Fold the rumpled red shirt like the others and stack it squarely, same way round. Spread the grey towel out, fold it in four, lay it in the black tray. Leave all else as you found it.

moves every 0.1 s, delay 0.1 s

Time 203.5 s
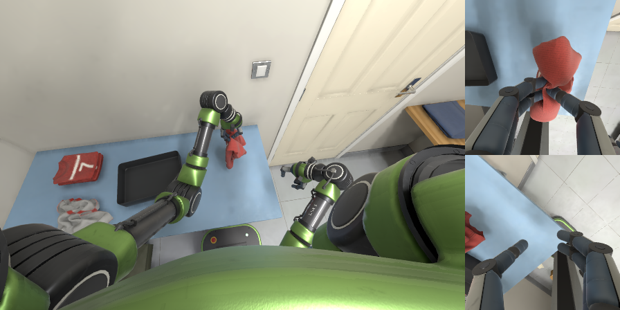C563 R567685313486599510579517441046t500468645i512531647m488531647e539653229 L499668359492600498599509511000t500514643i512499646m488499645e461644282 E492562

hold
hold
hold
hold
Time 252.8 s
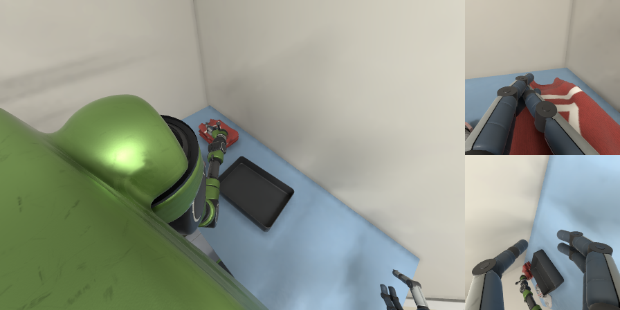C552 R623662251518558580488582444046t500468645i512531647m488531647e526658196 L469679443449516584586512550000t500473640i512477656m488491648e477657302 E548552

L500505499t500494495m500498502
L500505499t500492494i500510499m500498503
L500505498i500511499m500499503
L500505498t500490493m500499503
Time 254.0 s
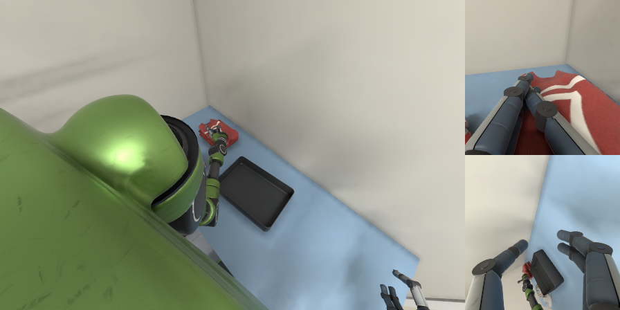C552 R623662251518558580488582444046t500468645i512531647m488531647e526658196 L469685443449516584586512550000t500474641i512477658m488490654e477657303 E548552

L500505499i500510499m500503501
L500505499i500510499m500505500
L500505499t500488491i500510499m500503500
L500505499t500487491m500504500
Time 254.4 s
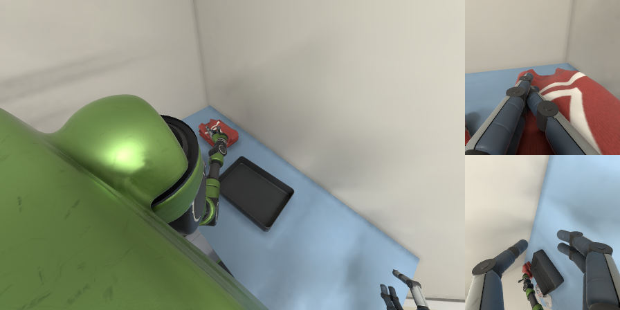C552 R623662251518558580488582444046t500468645i512531647m488531647e526658197 L469687444449516584586512550000t500475642i512476658m488487656e477657304 E548552

L500505499t500485489i500510499
L500505499t500483487m500505499
L500506499t500482486m500508499
L500506499t500480484m500509499
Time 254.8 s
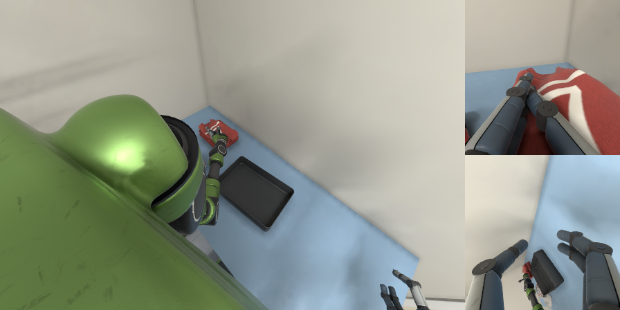C552 R623662251518558580488582444046t500468645i512531647m488531647e526658197 L469688444449515584586512550000t500475641i512476658m488483657e477657305 E548552

L500506499t500478482m500510498
L500507499t500477480
Lt500476479m500512498
Lt500474477i500510499m500513497
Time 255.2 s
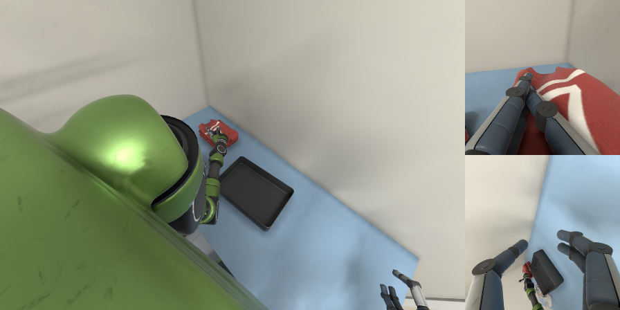C552 R623662251518558580488582444046t500468645i512531647m488531647e526658197 L469688445449515585586512550000t500474641i512475658m488482657e476657306 E548552

L500507498t500473475m500514497
Lt500472473m500515497
Lt500472472m500516496
Lt500471470m500519495
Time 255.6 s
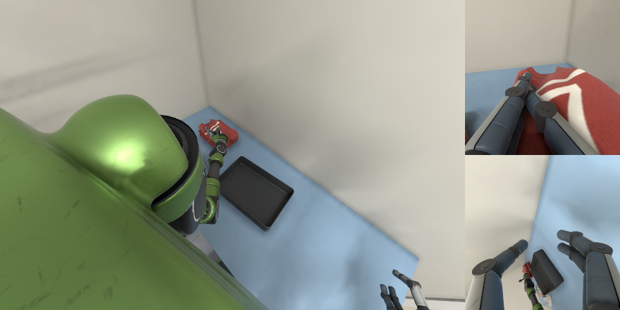C552 R623662251518558580488582444046t500468645i512531647m488531647e526658197 L469688445449515584586512550000t500472640i512473658m488483657e476657306 E548552

Lt500470469m500520495
Lt500470468m500519495
Lt500470468m500519495
L502504498t500469467m500520494
L502500498t500469467
L502493498t500469466m500520494
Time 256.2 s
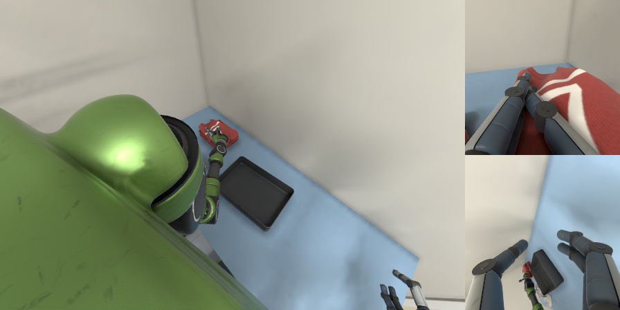C552 R623662251518558580488582444046t500468645i512531647m488531647e526658197 L469688445448515584586512550000t500472639i512473658m488485656e477657306 E548552

L503484499t500469465
L504474501m500521494
L505465505t500473472m500521494
L506463512t500486488i500513499m500517495
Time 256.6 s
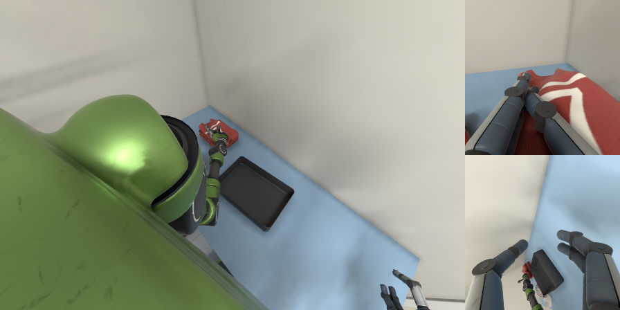C553 R623662251518558580488582444046t500468645i512531647m488531647e526658196 L470684444449516585586512550000t500471638i512472658m488488655e477657303 E548552

L509466521t500490492m500506499
L512474529t500490492m500503500
L514483534i500512499
L515492536500502500500i500511498m500502499
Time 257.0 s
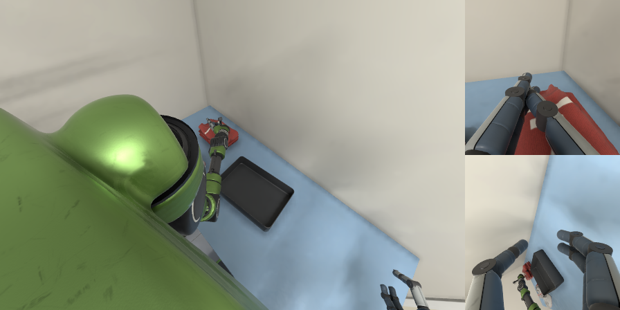C552 R623662251518558580488582444046t500468645i512531647m488531647e526658196 L473674451449516584586512550000t500473640i512474658m488489655e478654311 E548552

L516500537499504500500i500510498m500502499
L516507533499505500500t500488492i500511497m500502498
L514511528499505499500i500512497m500501498
L511512522500504499500i500508497m500501498
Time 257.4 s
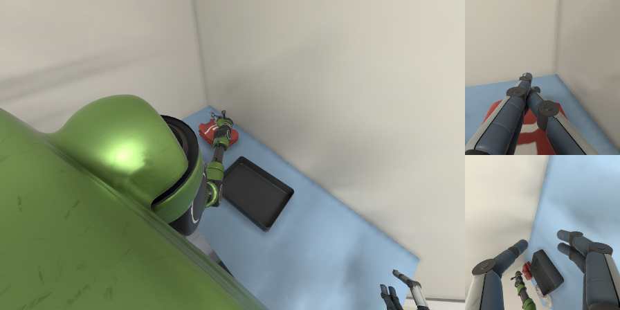C553 R623662251518558580488582444046t500468645i512531647m488531647e526658196 L478674463452516586588512547000t500474640i512476658m488490654e480649323 E548552

L508511516500503499500t500492494i500512496m500500498
L505508510i500515495
Lt500493495i500510496m500500498
hold
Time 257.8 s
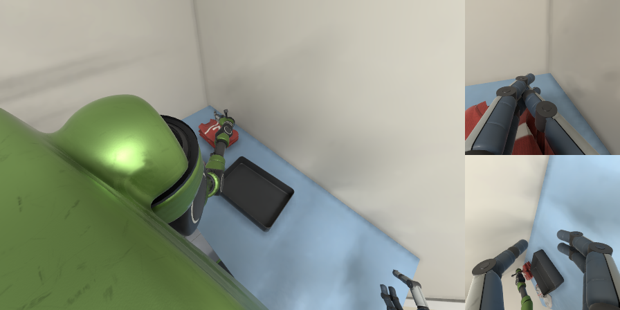C553 R623662251518558580488582444046t500468645i512531647m488531647e526658196 L481678468455517588589512544000t500472640i512480655m488491652e481645329 E548552

Li500507497m500496499
Lt500494496m500498499
Li500507497
hold
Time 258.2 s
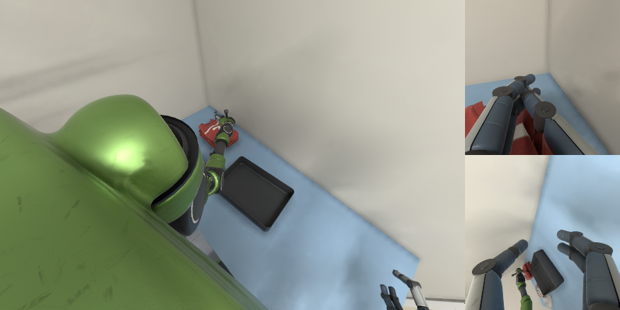C553 R623662251518558580488582444046t500468645i512531647m488531647e526658196 L481678469455517588589512544000t500471638i512480653m488490650e481645329 E548552

L500502498
L500504498
L500506498
L500505499
